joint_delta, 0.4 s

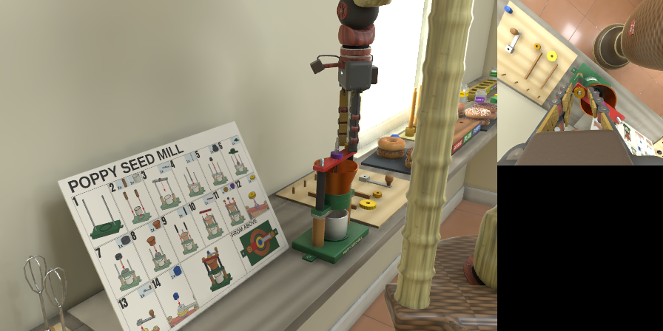R joints -29 -6 30 106 -1 51 115, 428 219 231, 0 -2 -100, -100 -8 0, 32. Torso joints 249. Base. Camera -594 388 564, 93 5 -36, 5 -100 -1

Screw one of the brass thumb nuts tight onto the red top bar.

R499498500503498498265481 B500500500
